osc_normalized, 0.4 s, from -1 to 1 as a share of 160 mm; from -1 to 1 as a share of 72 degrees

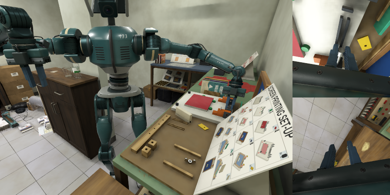R 367 -255 293, 1 0 -100, -1 100 0, 29. L 244 658 59, 24 -21 -95, 66 75 0, 16. Base. Camera 885 87 450, -90 10 -42, 12 99 -1

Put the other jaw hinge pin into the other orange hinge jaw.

[0.000, 0.000, 0.000, 0.000, 0.000, 0.000, 0.47, 0.011, -0.015, 0.000, 0.000, 0.000, 0.000, 0.99, 0.000, 0.000, 0.000]
